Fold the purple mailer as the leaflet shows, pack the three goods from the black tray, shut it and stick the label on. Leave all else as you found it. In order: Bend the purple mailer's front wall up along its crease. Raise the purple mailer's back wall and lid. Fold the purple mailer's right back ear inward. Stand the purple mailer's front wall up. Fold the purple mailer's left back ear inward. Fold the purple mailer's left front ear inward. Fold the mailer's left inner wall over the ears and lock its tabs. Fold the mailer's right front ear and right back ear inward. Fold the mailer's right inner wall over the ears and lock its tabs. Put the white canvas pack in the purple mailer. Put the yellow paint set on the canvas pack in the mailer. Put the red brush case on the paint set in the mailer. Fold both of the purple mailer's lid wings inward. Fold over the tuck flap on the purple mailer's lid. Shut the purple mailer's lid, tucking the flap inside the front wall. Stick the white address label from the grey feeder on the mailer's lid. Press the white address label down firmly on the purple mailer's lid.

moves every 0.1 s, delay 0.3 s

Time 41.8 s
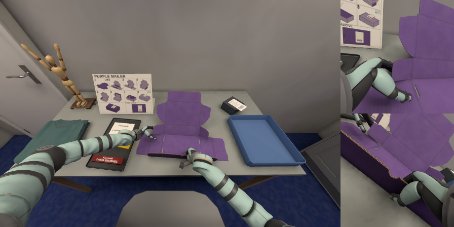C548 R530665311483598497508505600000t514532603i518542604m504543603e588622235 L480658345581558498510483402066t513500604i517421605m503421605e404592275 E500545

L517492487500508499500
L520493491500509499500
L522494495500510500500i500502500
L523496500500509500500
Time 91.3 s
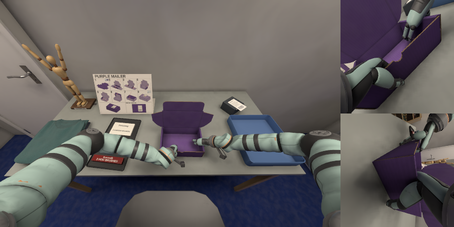C548 R551664336503585552400501506034t512516605i517563606m503562605e615573285 L513665314517598493484496401000t513466605i516456605m503458603e435588295 E500545

R501498501 L499499499502493500500t500502500i500498500m500498501
R501496500 L499497498502493500500t500501500i500497500m500497501
R501492498 L499494498502494500500t500506499i500494500m500493500
R499482489502500500500 L499491498501496500500t499511499i501488501m500487501e501498500
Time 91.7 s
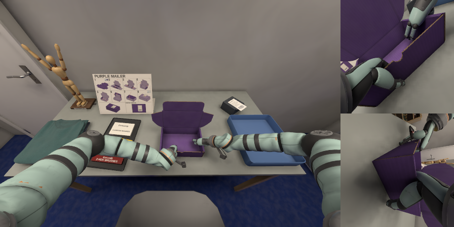C548 R551663336503585553400501505034t512516605i517563606m503562605e615573284 L513664314517598497492498400000t514469605i516455605m503457603e435591292 E500545

R499473480502503500500 L499488498t499512500i501487501m500486502
R499469477503504500500e513477495 L499487499
R498470479502505500500t500504500i500496500m500498501e511478496 L499487499i501496500
R498478488497509501500t500507500i500493500m500495501e505483500 L500486499
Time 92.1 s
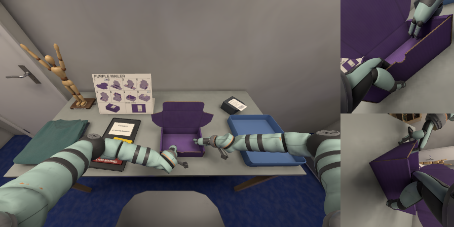C548 R551656331504583555400500507034t512516605i517563606m503562605e619568281 L512661313517598500500500400021t513478604i517444605m503444605e434591291 E500545

R498485496493512502500m500495500e499487505 L499486500
R498489499492514503500t500506500i500493500m500494500e497488507 L499486500
R499490501491515503500t500505500i500493500m500494500e496490507 L499485500
R499489502491515503500t500505500i500493500m500494500e496489507 L499484499
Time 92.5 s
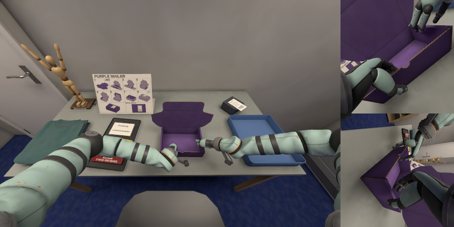C548 R551647326509584553402499518026t512520605i517558606m503559606e621559282 L512656313517598500499500400029t513482605i518440605m503440606e433589293 E500545

R498490502491515503500t500505499i500493499m500494499 L499484499t500498500i500502500m500502500
R498492502492515504500t500506499i500493499m500494499 L498485500
R498494503493515505500t500505500i500494500m500494500 L497486501t500495500i500503500m500503500
R499496503495515505500i500495500m500495500 L495487503t500494500i500505500m500506500
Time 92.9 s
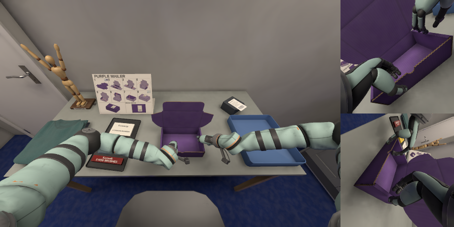C548 R551642326515591538408499540012t512526605i517550606m503552606e620555284 L512649313517598500500500400030t513482605i518440605m503440606e432586294 E500545

R499497502496515506500t500504500m500495500 L493488506t500494500i500507500
R499498501496516507500t500505500m500496500 L492489507t500495500i500505500m500506500
R500498502497516507500t500502500m500499500 L492489506500500501500t500494500i500505500m500506500e494488505
R500499502497515506500t501509497i500493498m500497499 L491491507t500494500i500505500m500506500
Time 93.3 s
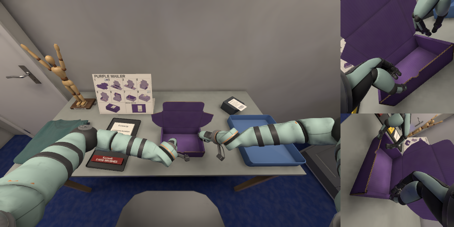C548 R551641327516596525420497560000t513532605i517543606m503545605e619556284 L511644314517598500499500400020t513477605i518444605m503444606e429583295 E500545

R500499502496515506500t502518492i499487495m501494497 L490494509t500494500i500505500m500506500
R499499502496516507500t503520490i499485493m501493496 L488497510500500501500t500494500i500506500m500506500
R499499502497516507500t502511496i499491497m500497499 L487498511t500494500i500506500m500506500
R500499502497515507500t501501499i500498499m499500500e498506500 L487499511t500497499m500502499
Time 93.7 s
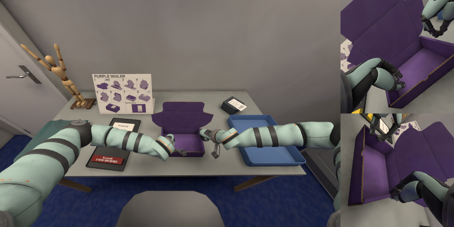C548 R551641328510598515438494578000t512535604i518542606m503542605e620559283 L507640318516599500499500400007t513470605i518451606m503452606e426579296 E500545

R500499501497515507500t501500499i501498499 L487499511501500501500t501490497i499507498m500504498
R500499502497516506500t501501499 L487499511t501484493i499511495m500506497
R500499502496516506500 L486500510t502478490i499514493m501508496
R499499501496515507500 L486501510t502488495i499508496m501504498
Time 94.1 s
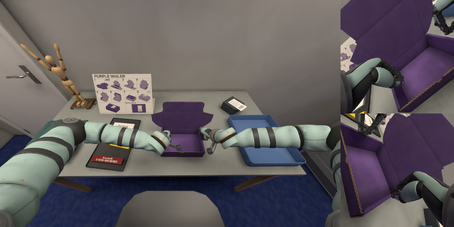C548 R551641329502600508459494591000t512536604i518542605m503541605e620562282 L502640323515599500500500400000t513465605i518456606m503457605e422576296 E500545

R499499502497515507500 L486502510t501498499i501502499m500500501
R500499502497516507500 L486502509500500501500m499500500e493493500
R500500501497515506500 L487501508i501502499
R500499501498509503500 L492500505
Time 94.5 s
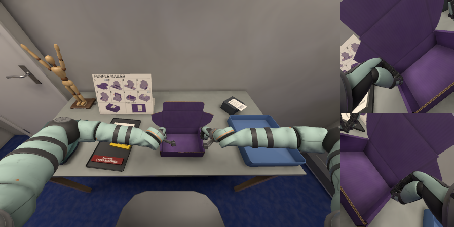C548 R550641330493600502483497599000t512535603i518542605m503541605e620565281 L496640328515599500499500400000t512462604i516456605m504459604e417575295 E500545

hold
hold
Lm501501500
hold
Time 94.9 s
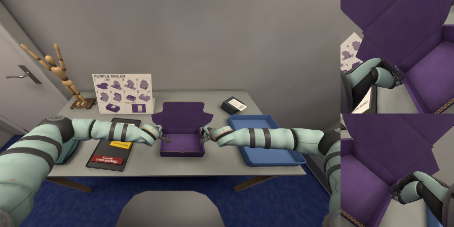C548 R550641331486599500501500600000t512535603i518542605m503541605e619567281 L491641331514599500499500400000t512463604i518455605m503459605e416573295 E500545

L500499499t500498499
hold
L500499499
Lt500497499
hold
